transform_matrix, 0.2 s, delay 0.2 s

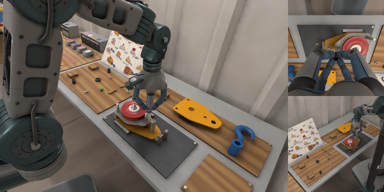R 500 -47 130, 1 -1 -100, 45 89 0, 13, tips 0 -17 157, 17 0 157, 0 16 158, -16 0 157. Base. Camera 252 -461 540, 38 70 -60, 90 -44 5
matrix: -0.894 0.449 0.008 0.500 0.448 0.894 -0.007 -0.047 -0.011 -0.002 -1.000 0.130; gripper: 0.013; thumb: 0.000 -0.017 0.157; index: 0.017 0.000 0.157; middle: 0.000 0.016 0.158; ring: -0.016 0.000 0.157
base: 0.000 0.000 0.000

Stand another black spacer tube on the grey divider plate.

matrix: -0.893 0.449 -0.005 0.497 0.449 0.893 0.000 -0.038 0.005 -0.002 -1.000 0.127; gripper: 0.000; thumb: 0.000 -0.008 0.153; index: 0.005 0.000 0.151; middle: 0.000 0.002 0.151; ring: -0.005 0.000 0.151
